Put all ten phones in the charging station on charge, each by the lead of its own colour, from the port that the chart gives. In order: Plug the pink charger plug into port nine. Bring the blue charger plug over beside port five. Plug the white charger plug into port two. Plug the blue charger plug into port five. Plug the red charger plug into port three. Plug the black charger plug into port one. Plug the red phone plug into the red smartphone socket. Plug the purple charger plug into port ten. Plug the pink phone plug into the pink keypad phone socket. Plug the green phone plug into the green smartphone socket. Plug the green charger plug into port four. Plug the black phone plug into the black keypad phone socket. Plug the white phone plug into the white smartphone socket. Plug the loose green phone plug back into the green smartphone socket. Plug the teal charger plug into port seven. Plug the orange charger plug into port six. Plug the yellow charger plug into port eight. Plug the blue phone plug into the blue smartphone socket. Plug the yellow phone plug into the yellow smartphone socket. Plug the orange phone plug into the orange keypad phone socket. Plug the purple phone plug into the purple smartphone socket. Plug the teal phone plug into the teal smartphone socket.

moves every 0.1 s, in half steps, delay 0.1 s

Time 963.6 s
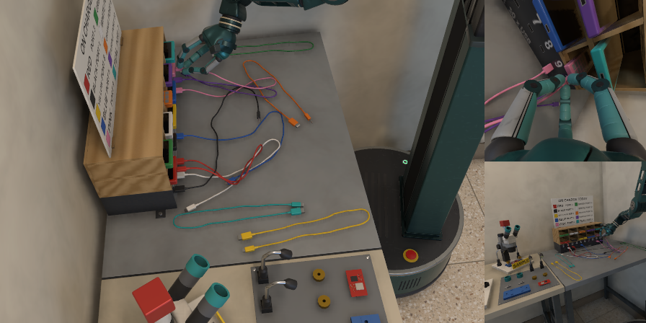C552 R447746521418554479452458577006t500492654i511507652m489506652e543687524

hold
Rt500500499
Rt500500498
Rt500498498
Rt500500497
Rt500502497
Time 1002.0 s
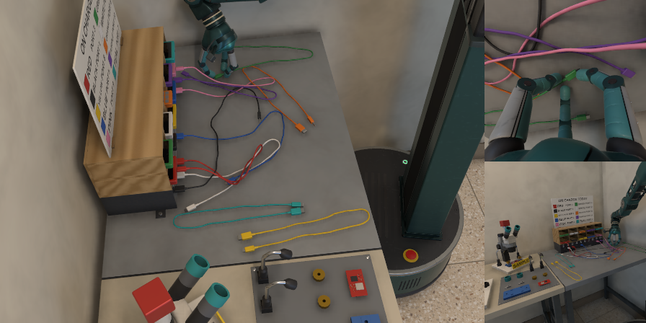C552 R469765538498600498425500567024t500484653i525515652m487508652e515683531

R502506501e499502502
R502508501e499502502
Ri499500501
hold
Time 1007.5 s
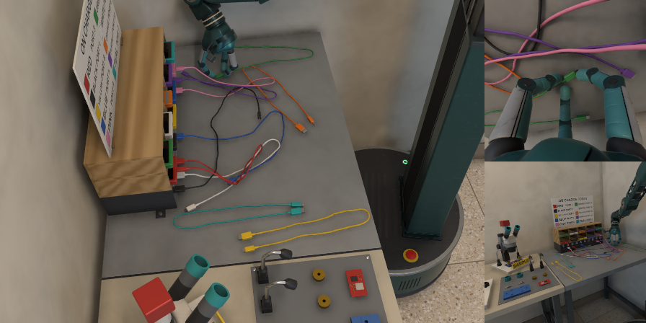C552 R469766538498600498425500567024t500484653i526515652m487508652e516684531

hold
Ri499499501
hold
hold
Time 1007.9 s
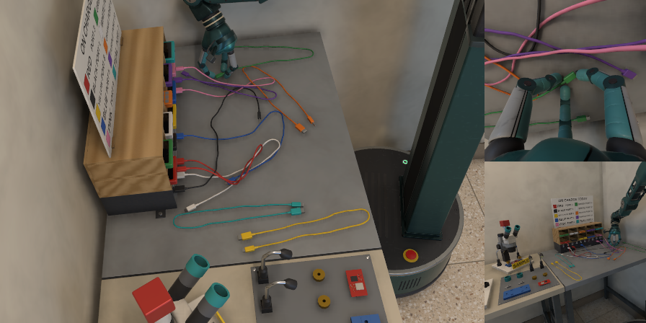C552 R469766538498600498425500567024t500484653i525515653m487508652e515684531

hold
Ri499500499
hold
Ri500500498
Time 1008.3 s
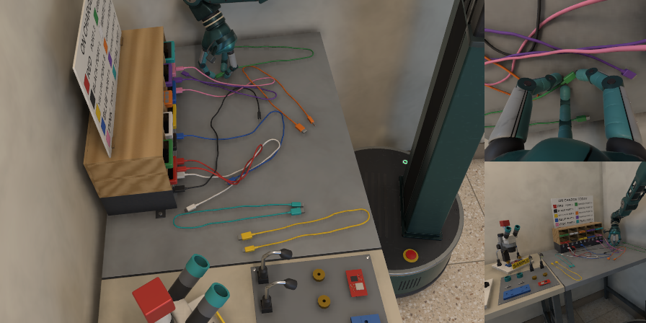C552 R469766538498600498425500567023t500484653i525514653m487508652e515684531

hold
hold
R500500500i501500501
hold
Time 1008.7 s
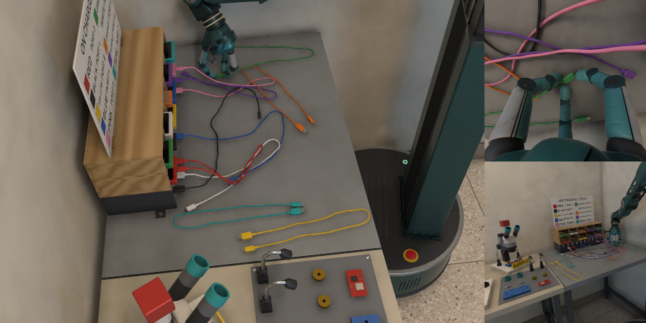C552 R469766538498600498425500567023t500484653i525514651m487508652e515684531

R500496500
R500494500
R501496502497502503500
R503500503496502505500
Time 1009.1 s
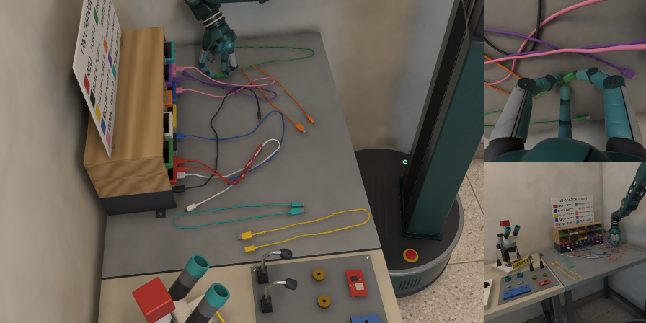C552 R469765538497600497426500567024t500484653i526515652m487508652e517686531

R504504501499500504500
R504504499
R502504501
R502504501
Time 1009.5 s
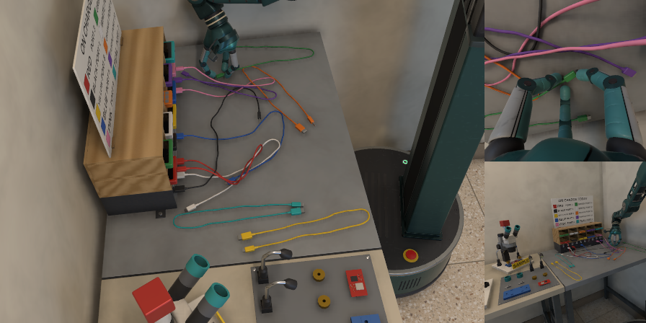C552 R470766538495600496426499567024t500484653i526515652m487508652e519688531

hold
Rt500500499i499499501
Rt500499499i498499501
hold
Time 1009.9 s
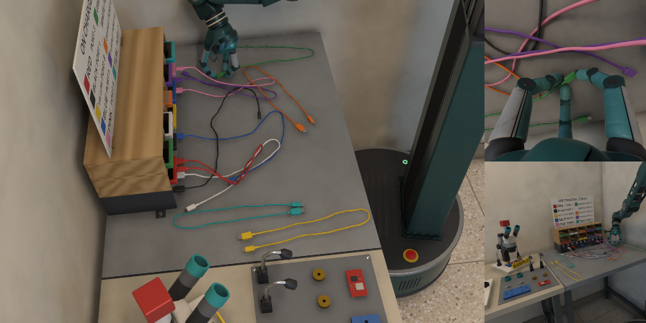C552 R470766538495600496426499567024t500484652i526515653m487508652e519688531

Ri497498500
Ri498499499m499501500
Rt500501501i499500499m498501501
Ri501501498
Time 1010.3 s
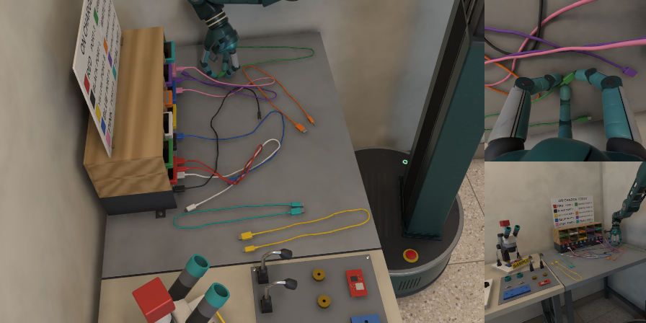C552 R470766538495600497426499567023t500483652i524514653m487508652e519688531

Ri503502498m497502501
Ri503501500m497502502
Ri501501501
R498500501t500499499m498501502
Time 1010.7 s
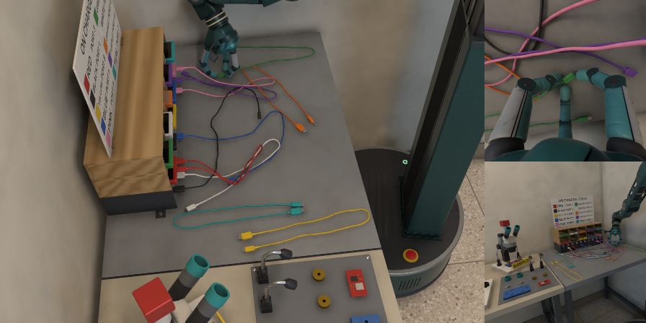C552 R470766538496600496426499567025t500484653i526515652m486508653e519688531

R498498501
Rm498501501
R498498499
Rm500500499
Rt500500501
Rm501499499
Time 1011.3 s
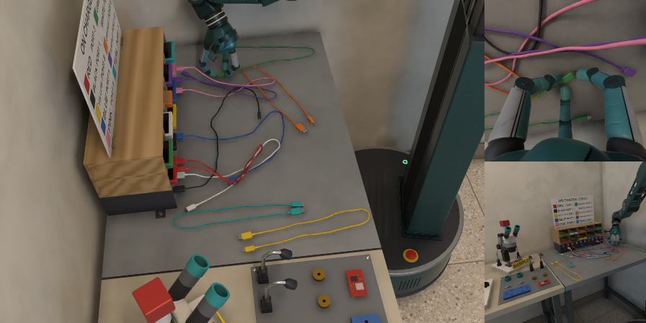C552 R470766538495600497426499567026t500484653i527516652m486508653e519688531

hold
Ri501501500
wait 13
R502502501
R504504501
R502504501
R500504500
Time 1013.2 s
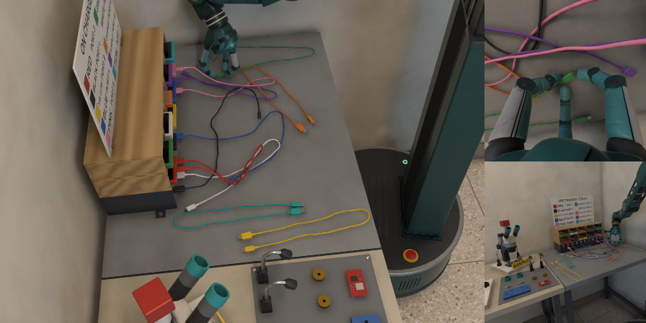C552 R470766538495600497426499567026t500484653i527516652m486508652e519688531

Rt500501499
Rm501500500
Rt500501499
R501502498m501500501
Rt500500501
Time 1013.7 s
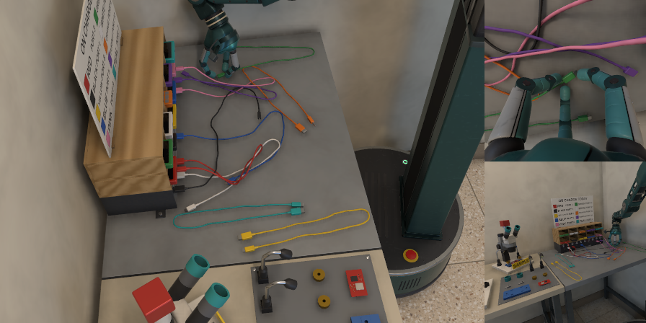C552 R470766538495600497426499567024t500485652i527516652m487508652e519688531

Rm499500502
Rm499501501
Rm498501501
Rm497502500
hold
Rm497502500
Rt500499499
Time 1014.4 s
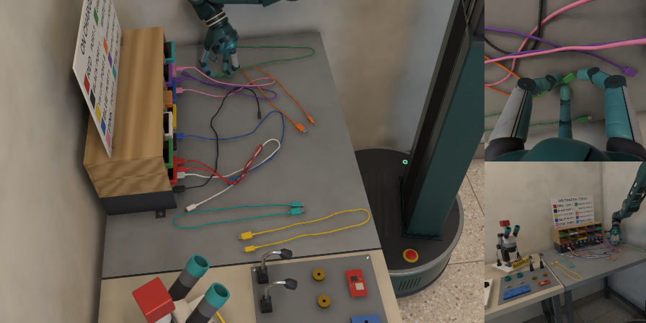C552 R470766538495600497426499567026t500484652i527516652m485509652e519688531

R500502500t500498499
R500498500t500497500m499501501
Rt500499500m500500501
Rt500501501m501499501
Rm502499500
Rm503498499
hold
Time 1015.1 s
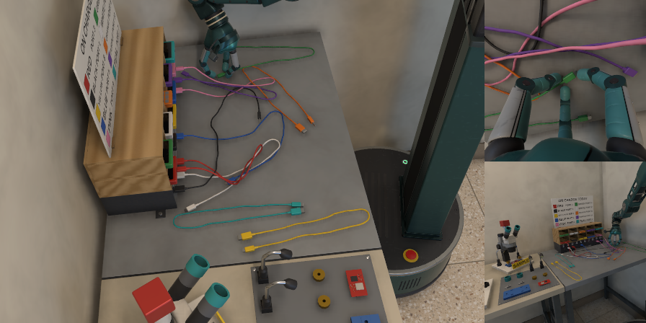C552 R470766538496600497426499567026t500484653i527516652m486508653e519688531

R500496500m501500500e502496501
R500488500e502488501
R500486500m499501500e500486500
R500492500e500490500
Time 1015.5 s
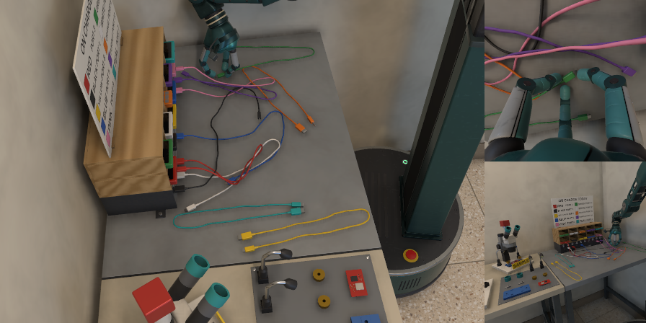C552 R470764538495600497426499567025t500484653i527516652m487508653e519686531

hold
hold
hold
hold
hold
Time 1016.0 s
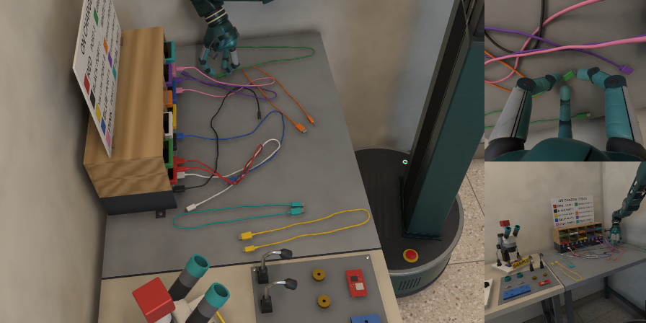C552 R470764538495600497426499567025t500484653i527516652m486508652e519686531

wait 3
R500502500
R500506500e502506501
R500506500e502510501
R500504500
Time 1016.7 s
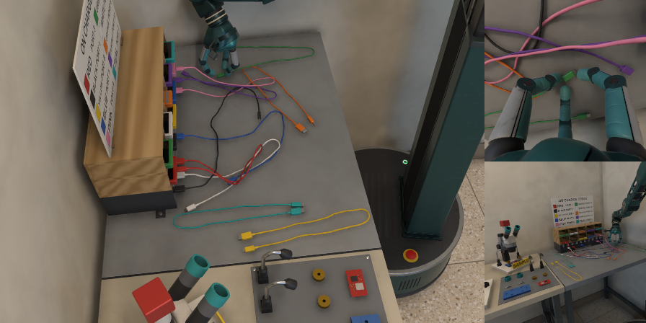C552 R470765538496600496426499567025t500484653i527516652m486508652e519687531

hold
hold
R502500501
R508500502497500497500
R512500503495502495500
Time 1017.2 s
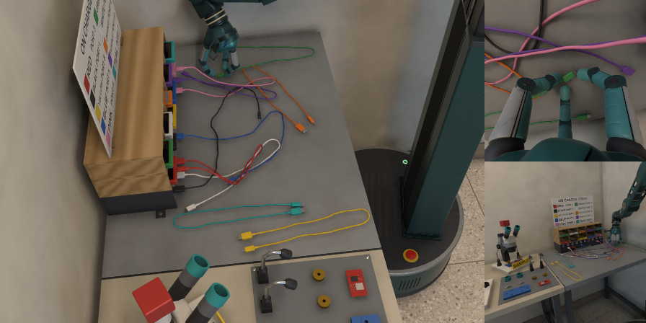C552 R470765538496600496426499567025t500484653i527516652m486508652e519687531

R510502503495502495500
R504504501
R500506500
R501506498
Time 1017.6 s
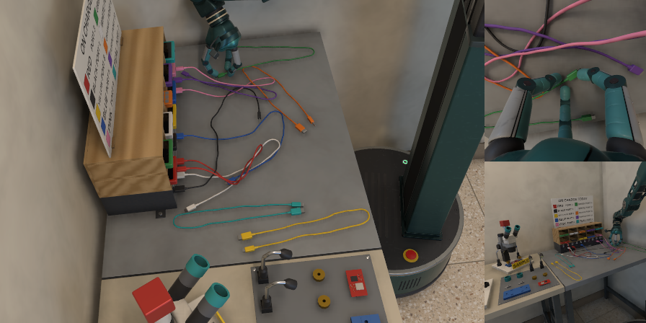C552 R472765539499600494426503567025t500484653i527516652m486508652e517684533

R502506499i500500501
R502506501
R502506501i500500502
hold
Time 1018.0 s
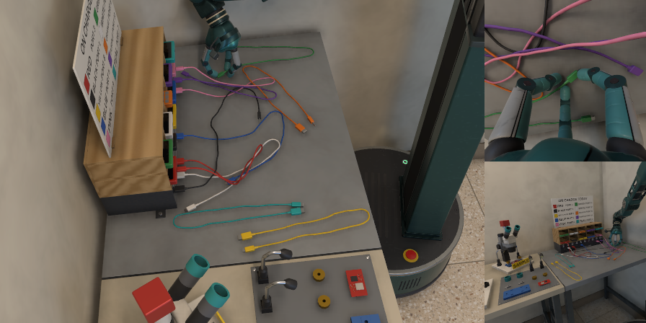C552 R472766539498600493426503567026t500484653i527516652m486508652e517684533

hold
Ri499500501
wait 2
Ri500500499
hold
Ri501500499
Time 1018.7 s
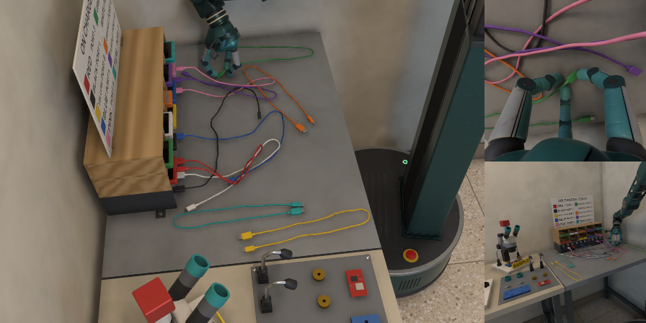C552 R472766539498600493426503567025t500484653i527516652m486508652e517684533

hold
R504502499i500500501
Ri499500502
Ri497498502
hold
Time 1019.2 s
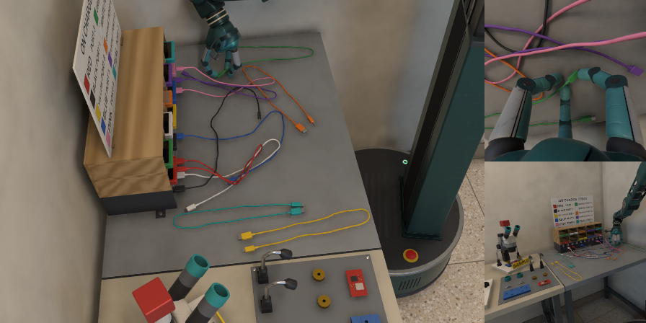C552 R472766539498600493426503567026t500484653i527516653m486508652e517685533

Ri496498501
Ri493496500
Ri492495499
Ri491495497
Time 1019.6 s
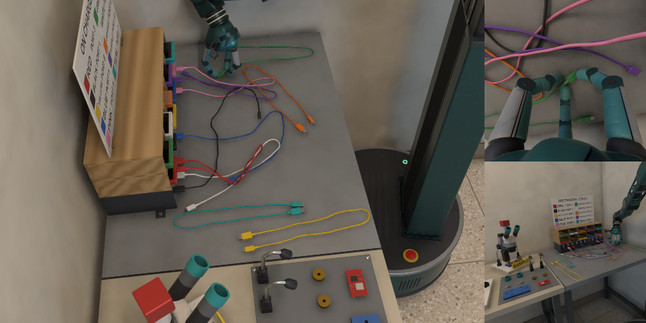C552 R471765538497600493426503567024t500484653i525514654m486508652e517685533

hold
Ri494496498
hold
R502502501
